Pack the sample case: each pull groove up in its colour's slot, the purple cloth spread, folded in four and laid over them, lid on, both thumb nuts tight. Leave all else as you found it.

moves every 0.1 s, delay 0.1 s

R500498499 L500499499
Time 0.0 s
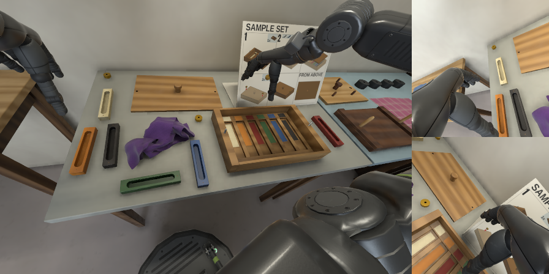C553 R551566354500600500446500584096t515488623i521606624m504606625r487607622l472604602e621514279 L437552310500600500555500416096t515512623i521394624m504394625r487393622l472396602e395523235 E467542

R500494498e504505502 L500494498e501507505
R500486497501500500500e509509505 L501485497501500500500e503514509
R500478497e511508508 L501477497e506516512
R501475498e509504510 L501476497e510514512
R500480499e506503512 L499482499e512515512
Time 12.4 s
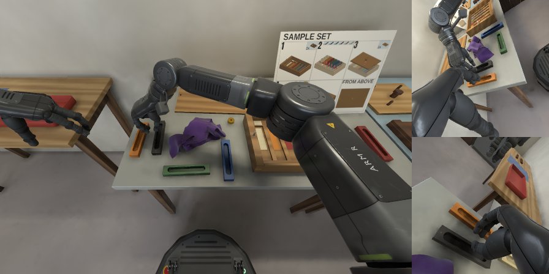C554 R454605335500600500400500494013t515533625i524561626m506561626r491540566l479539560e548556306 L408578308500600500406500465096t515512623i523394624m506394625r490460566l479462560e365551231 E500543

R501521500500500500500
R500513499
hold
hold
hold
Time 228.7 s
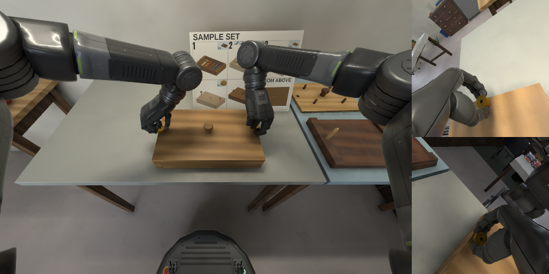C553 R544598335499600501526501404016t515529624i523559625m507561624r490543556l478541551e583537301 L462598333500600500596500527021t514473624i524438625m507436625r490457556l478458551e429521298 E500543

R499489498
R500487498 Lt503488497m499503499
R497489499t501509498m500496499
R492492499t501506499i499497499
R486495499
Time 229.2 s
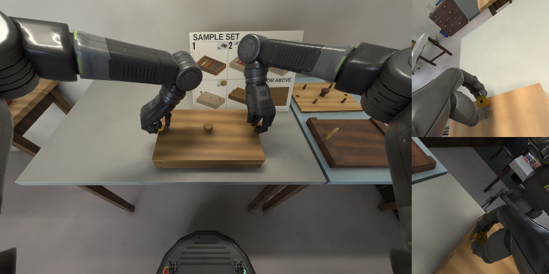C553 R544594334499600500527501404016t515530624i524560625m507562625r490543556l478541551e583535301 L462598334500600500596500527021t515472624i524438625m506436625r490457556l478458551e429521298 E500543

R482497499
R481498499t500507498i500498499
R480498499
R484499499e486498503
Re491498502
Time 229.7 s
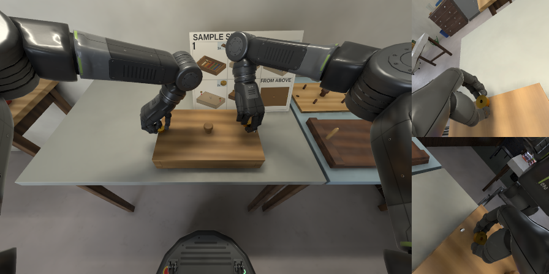C553 R535593334499600500527500404016t516530624i524560625m507562625r490543556l478541551e577536303 L462598334500600500596500527021t515472624i524438625m506436625r490457556l478458551e429521298 E500543

R498498499
hold
hold
R500506499
R500512499
R500514499
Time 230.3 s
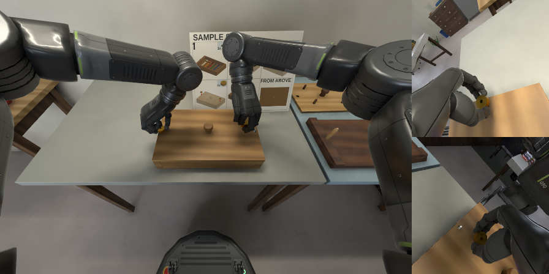C553 R534594334499600500527501404016t516530624i524560625m507562625r490543556l478541551e575535303 L462598334500600500596500527021t515472624i524438625m506436625r490457556l478458551e429521298 E500543

R500509499
R500504499
hold
R500499499
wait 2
Rt500504499i500499500m500498499
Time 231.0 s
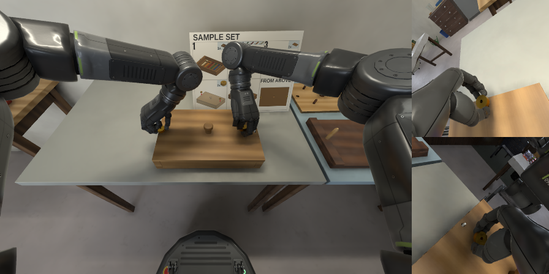C553 R534599334499600500527501404016t516530624i524560625m507562625r490543556l478541551e575538304 L462598334500600500596500527021t515472624i524438625m506436625r490457556l478458551e429521298 E500543

Rt500499500i500499500m500499500
Ri500501500m500501500
Rt500499500i500502500m500502500
Rt500498500i500503500m500503500
Rt500497500i500503500m500503500
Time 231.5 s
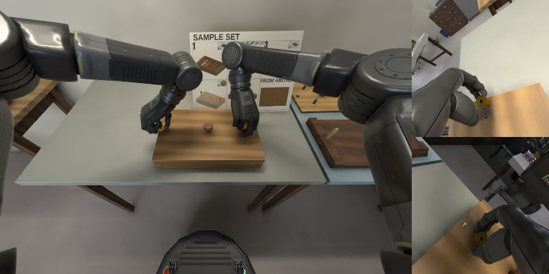C553 R534599334499600500527501404021t515528624i524562625m507565625r490543556l478541551e575538304 L462598334500600500596500527021t515472624i524438625m506436625r490457556l478458551e429521298 E500543

Rt500493500i500509500m500508500r500498503l500499502
Ri500509500m499508500r500497504l501498505
Rt500497500m499505500r500498507
Rl500499502
Rr500500504l500500502
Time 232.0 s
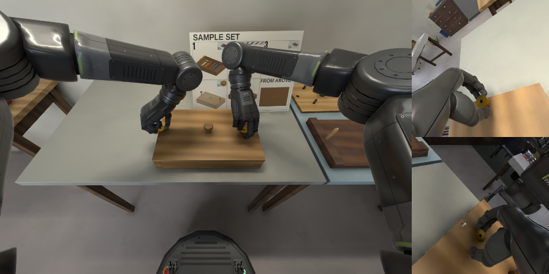C553 R534599334499600500527501404036t515521624i524572625m506573625r490540563l479539556e575538304 L462598334500600500596500527021t515472624i524438625m506436625r490457556l478458551e429521298 E500543

hold
Rr500500502
Rr500500502l500500502
hold
hold
Rl501500501
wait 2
R500499497t500504500i500496500m500495500
R499498494
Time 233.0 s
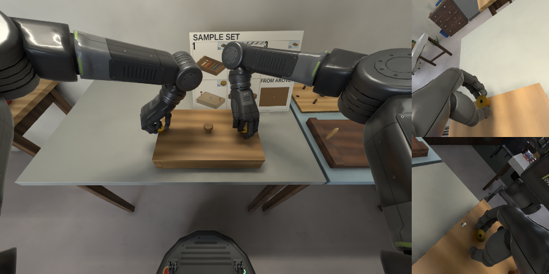C553 R534599334499600500527500404034t515522624i524571625m506572625r490540566l479539560e576538304 L462598334500600500596500527021t515472624i524438625m506436625r490457556l478458551e429521298 E500543

R499498494i500496500m500495500
R499499495t500503500i500496500m500495500
Ri500496500m500495500
Rt500503500i500496500m500495500
Rt500499500i500496500m500495500
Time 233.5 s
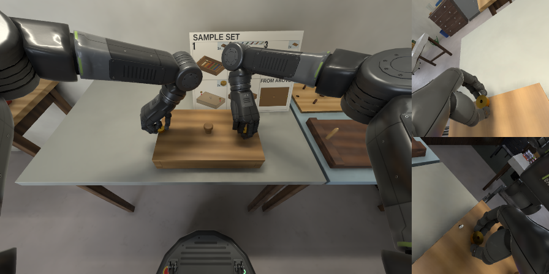C553 R533599332499600500527501404023t515526624i524565625m506564625r490540566l479539560e577538303 L462598334500600500596500527021t515472624i524438625m506436625r490457556l478458551e429521298 E500543

Rt500501500i499500500m500499500
Rt500506499i499499500m500498499r500500499l500500499
Rt501511498i499498499m500497498r500500497l500500497
Rt501512497i500496499m500496498
Rt500512497i500494498m500494497r500500497l501501497
Rm500494498r500500497
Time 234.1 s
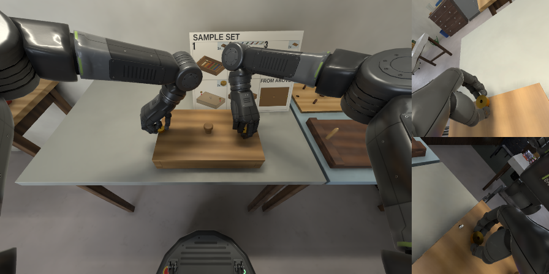C553 R533599333499600500527501404021t516528624i524564625m506563625r490540564l479539557e577538303 L462598334500600500596500527021t515472624i524438625m506436625r490457556l478458551e429521298 E500543

Rt500510498r500500497l501501498
Ri499495499r500500497l500500498
R500495499
R500489499t501511497r500501497l500500498
R502484499
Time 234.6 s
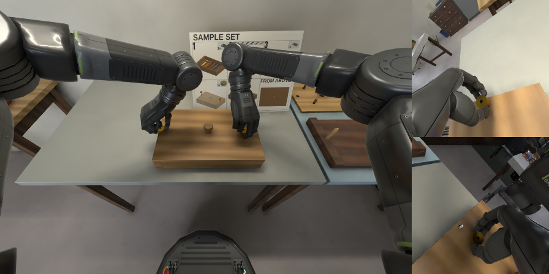C553 R533598332499600500527500404021t515528624i524563625m506563625r490540560l479540554e577538303 L462598334500600500596500527021t515472624i524438625m506436625r490457556l478458551e429521298 E500543

R505483500
R511486500r500501498l500501499e505490497
R516491501500500499500
R520495501
R521496502r499501499l500501499
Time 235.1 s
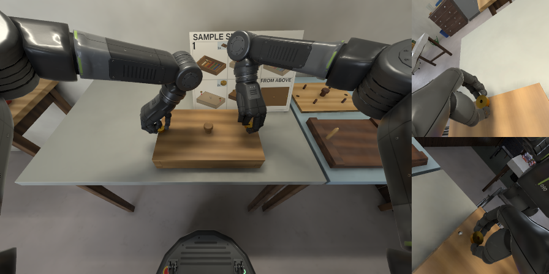C553 R537592333500600500527501404020t515528624i524563625m506563625r490542557l478541552e579533302 L462598333500600500596500527021t515472624i524438625m506436625r490457556l478458551e429521298 E500543

R516496501
R508497500
hold
hold
hold
R500503500
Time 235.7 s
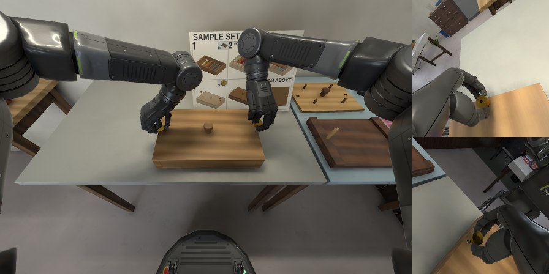C553 R544591334500600500527500404020t515528624i524563625m506563625r489542556l478542551e583533301 L462598333500600500596500527021t515472624i524438625m506436625r490457556l478458551e429521298 E500543

R500507500499500500500
R500509500
R500508500
R500506500
R499504499
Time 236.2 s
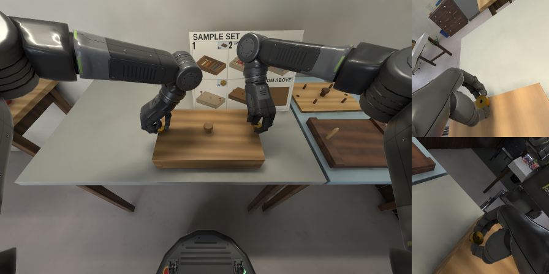C553 R544594334500600499527499404020t515528624i524563625m506563625r489542556l478542551e583535301 L462598333500600500596500527021t515472624i524438625m506436625r490457556l478458551e429521298 E500543

R499502499
R499502499
R500501499
hold
hold
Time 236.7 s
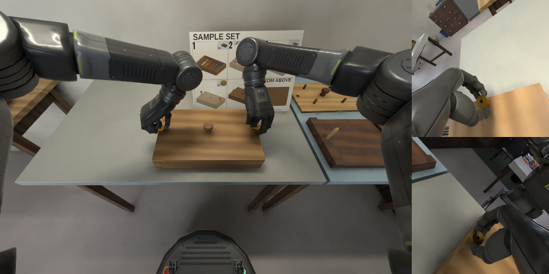C553 R544596334500600499527499404020t515528624i524563625m506563625r489542556l478542551e583537301 L462598333500600500596500527021t515472624i524438625m506436625r490457556l478458551e429521298 E500543

hold
R500500499
R500502499
R500504499501500500500
R500504499
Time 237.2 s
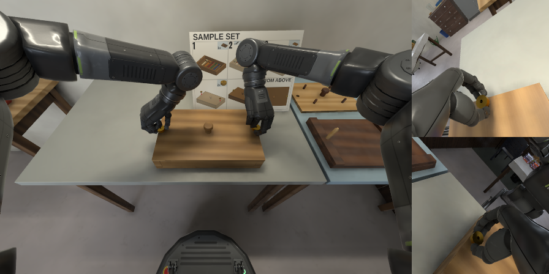C553 R544597334500600500527500404020t515528624i524563625m506563625r489542556l478542551e583537301 L462598333500600500596500527021t515472624i524438625m506436625r490457556l478458551e429521298 E500543

hold
hold
R500500500500522500500e506501498 L500500500500523500500
R500500500500544500500 L499500500500545500500
R501500499500558500500e531503488 L499500499500559500500
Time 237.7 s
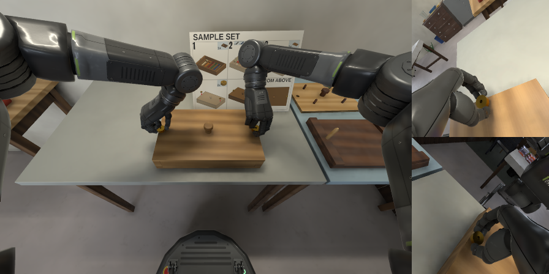C553 R544598334500600500500500400020t515528624i524563625m506564626r489542556l478542551e586538301 L462598334500600500600500499020t516472624i524438625m506436625r490457556l478458551e426519297 E500543

R501500499500559500500t503510498m499493497r500501500 L499500499500559500500e469489485
R500500499500560500500 L499500500500559500500t500489497i498509497m501501500
R500500500500560500500e545498473 L499500499501559500500e458493479
R500500499500560500500 L499500499501559500500
R500500499500559500500e542492465 L499499498500558500500t498489497i499506498
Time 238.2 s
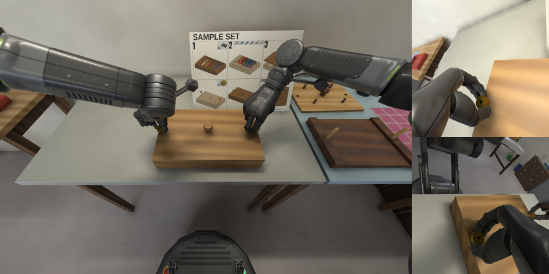C553 R544598334501600500416501446020t515528624i524563625m505563625r490543556l478542551e606537290 L462598334500600500553500415020t518472624i523439625m507436625r490457556l478458551e408516288 E500543

R501500499501560501500 L498500499500559500500e445521471
R500500499501558501500 L497500499500558499500
R500500498500553501500 L497499499501553499500t496490498m500503499
R500500498500547501500e509472478 L497500500501546499500
R500500498500541500500 L497500500500540500500
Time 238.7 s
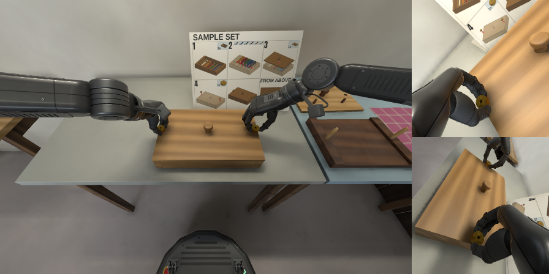C553 R544598335500600499404501528020t516528624i524563625m505563625r490543556l478542551e618532277 L463598334500600499471499404019t518471624i523439625m507435625r490457556l478458551e390523277 E500543

R499500498500535500500 L497500501500534500500
R499500499500530500500 L497500501501529499500
R499500498500526500500 L497499501501526499500t495491497e491519498
R499500498500525500500e482472500 L497499502500525499500e491527501
R499501498500527499500e493491501 L497500502500527500500e493534504
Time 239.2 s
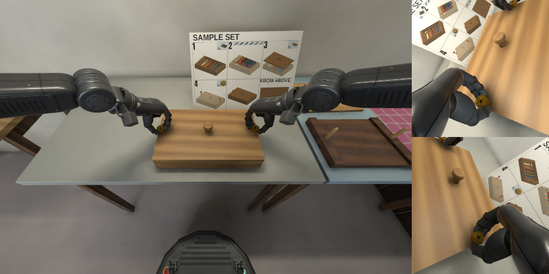C553 R544598335500600500436500577020t515528624i524563625m505563625r490543556l478542551e612511273 L463599334500600500423500437020t517472624i523439625m507436625r490457556l478458551e384530273 E500543

R499501498500531499500e504512504 L498499502500530500500e496537506
R499500498500534500500e507521508 L498499502500533500500e500537509
R499500499500537500500e504526514 L498499502500537499500e507534514
R499500499500545500500e493525523 L497499502500545499500
R499500499500553500500 L498500502500553500500
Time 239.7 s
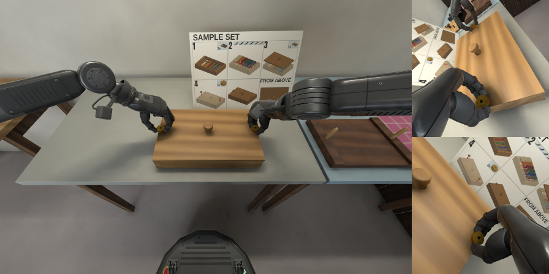C553 R544598335500600499491501600020t515528624i524563625m505563625r490543556l478542551e612520278 L462598334500600500400500492020t516471624i523438625m507436625r490457556l478458551e385546279 E500543

R499500499500558499500 L498499502500558500500
R499500499500559499500 L499499502500559500500e542507535
R499500499500559499500 L499499502500559499500e546499533
R499500499500559499500 L500499502500558500500
R499500499499559499500e455501523 L500499501500558501500t497492498m500505498e548494527
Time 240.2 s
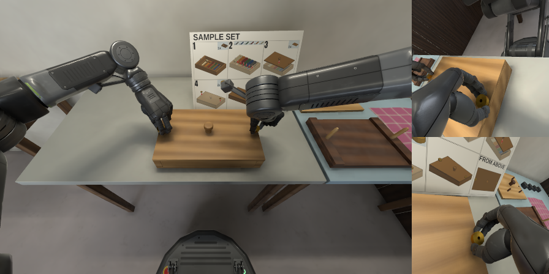C553 R544598335499600500572500569020t515528624i524563625m505563625r490543556l478542551e597520290 L462598334500600500432500573020t515471624i523437625m507434626r490457556l478458551e400549292 E500543

R499500499499559500500e460503519 L501500501500559501500e546488522
R499500499500559500500m501494498 L501499501500560501500e545473517
R499500499499554500500e474509512 L501499501500554501500e538470511
R499500499499535500500 L501499500500535501500
R499500499499514500500 L501499500
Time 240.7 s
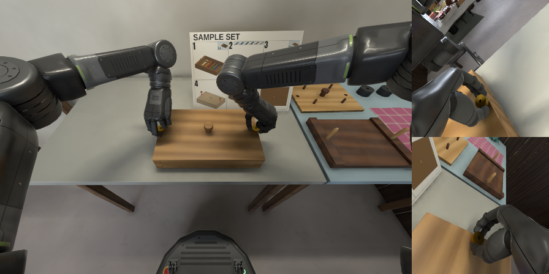C553 R544598334500600500598500481020t515528624i524563625m506563625r490543556l478542551e579522299 L462599334500600500520500598020t514471624i523438625m507434625r490457556l478458551e421540301 E500543

R499500499500503500500 L501499500500503500500
hold
Lt501492498i500507498m499506498
Rm500494498
R499500500499499500500t501505499i499498499m500497499 L501499500500499500500t500496499i500503499m500503499
R500500500499497500500t500499500i500501500m499500500 L501499500500497500500t499500500i499499500m501500500
R500500500500483501500m500501500 L501499499500483500500t500501500i499498500m501499500e496499499
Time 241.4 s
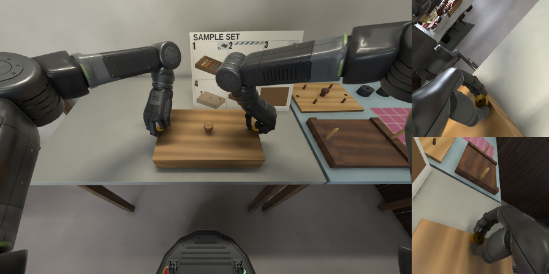C553 R544598334501600500597499476021t515528624i524563625m506564625r490543556l478542551e578522299 L462599334500600500525500597020t514471624i524438625m507434625r490457556l478458551e423539302 E500543

R500500499500463501500t500498500i500501500m500501500 L501499499500462500500t500502500i499498500m500499500
R499499498500447501500t500498500i500502500m501502500e520486488 L501499499500447500500t500503500i499498500m500498500e472502490
R500499498500442500500t500497500i500504500m500503500 L501499499500442500500t500504500i499498500m500498500
R500498498500441500500t500497500i500505500m500505500r500500503l500499501 L501498499500441500500t500502500i499498500m500497500e458499480
R501499499500441500500t500498500i500504500r500498506l501498505e539495478 L500498499500441499500t500501500m500499500
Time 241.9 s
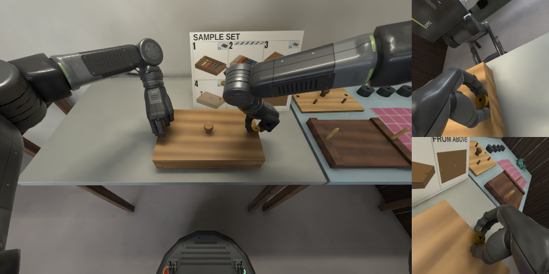C553 R544599334500600500589500546028t515524624i524567625m506568626r490543556l478542551e589517293 L462599334499600500455500589028t513475624i523433625m508430626r490457556l478458551e409539296 E500543

R500499499500442500500r500499504l500499503 L499498499501441499500
R500499499500442500500r500498505l501499505 L499498499501442500500e457493468
R500499498500442501500l501499504e553523470 L500499499500441500500i500501499
R501499499500442501500r500498503 L500499499500442500500
R502500500500447501500r500500502l500500502 L501499499501446499500e477478471
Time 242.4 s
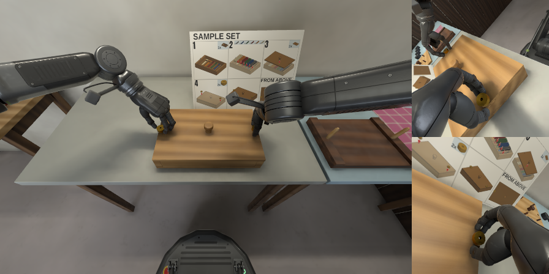C553 R544598334500600499519501598032t515523624i524570625m506571626r490541563l479540557e607519282 L462598334499600499402499520030t513475624i523432625m508429626r490457556l478458551e392536284 E500543

R502499500500454501500r500500502 L500498499501454499500
R501499500500459501500l500500501 L500499499501459500500i501499500r500501501l500500501
R501500500500464501500 L500500499500464500500t501501501i501498501m499500500r500502503l500501504e509462491
R501499501500471501500 L501498499501470500500r500503504l500501503
R501498501500474501500e508521499 L500498499500473500500t501501500i500498500r500501506l501502505
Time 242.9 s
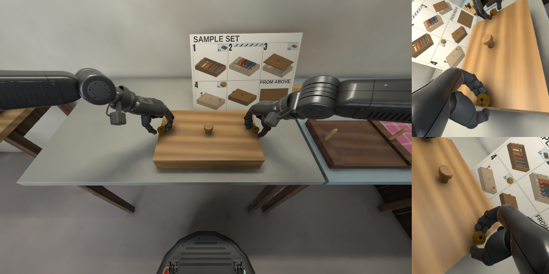C553 R544599334501600499439501579032t515523624i524570625m506571626r490540566l478539559e620527273 L462599334500600499420500440031t514476624i524431625m507429626r490458558l478459553e389518274 E500543

R500498500501475501500e508526500 L500498499500474500500i500499500l500500503e520468499
R501500499500474501500e506530503 L500500498499474500500r500500502l501500502e509490502
R500500499500469500500e502532507 L500500498500469500500t501500500r500500502l501500502e496512505
R499499500500464500500e497536512 L500499500500464500500r500500502e492524509
R499499500500460500500 L499498501501460500500r500500502e496529515
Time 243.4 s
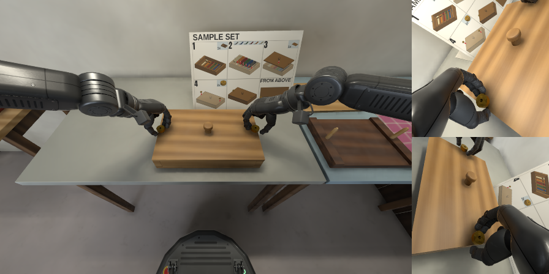C553 R544599335500600500410500543032t515523624i524570625m506571626r490540566l478539559e622541275 L462599333500600499456499410032t515476624i524430625m507429626r490459564l479460558e392515275 E500543

R500500499500453500500 L499499501501453500500r500500502l500501501e507530524
R500498499500446500500 L500498500501446500500
R500499499500442500500 L501499499500442500500
R500499500500441500500 L501499499500441500500
R500500500500441500500e456503535 L500500499500441501500e550497531
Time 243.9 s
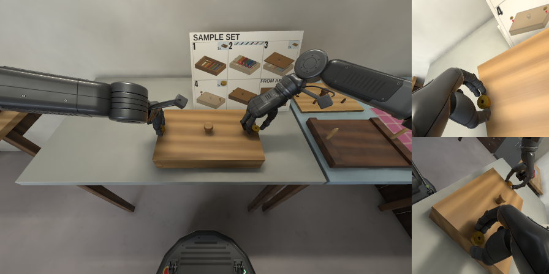C553 R544598334500600500405500469032t515523624i524570625m506571626r490540566l478539559e613547285 L462599334501600500530500405032t515476624i524430625m507429626r490459566l478461559e399522285 E500543

R499499499500441500500e454496531 L500500499499441501500e550497526
R499499499501441499500 L500499498499441501500e547499521
R499498499501441499500e456488522 L500499498499441500500
R500499499501441499500e458476518 L500500498499441500500e534508514
R500499500501445498500e463469512 L500500499499445500500e530502510
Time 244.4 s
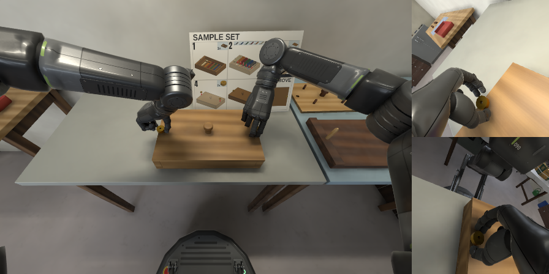C553 R543599334499600500475500403032t515523624i524570625m506571626r490540566l478539559e592546299 L462598334500600501597500475032t515477624i524430625m507429626r490459566l478461559e421522296 E500543

R501498500501464498500 L501498499500464500500
R501498499500484498500
L500499498500497500500
hold
hold
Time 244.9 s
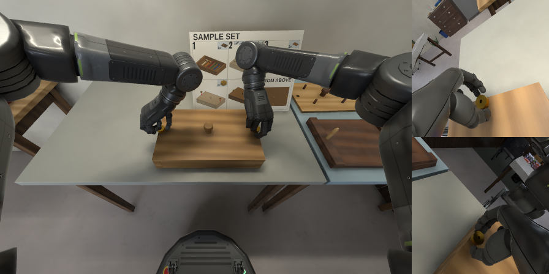C553 R544598334500600500527500404032t515523624i524570625m506571626r490540566l478539559e583538302 L462598333500600500596500527032t515477624i524430625m507429626r490459566l478461559e428522299 E500543

R500499499500502500500t500505500i499495500m500495500 L500499500500502500500t500495500i500505500m500506500
R500499499500504500500 L500499499500504500500
R500499499500504500500t500505500i500495500m500494500 L500499499500505500500t500496500i500505500m500506500
R500499499501504500500t500504500i500495500m500494500 L499499499500505500500t500501500i500505500m500501500
R500499499501504500500t500499500i500498500m500494500 L499499499500504500500i500505500
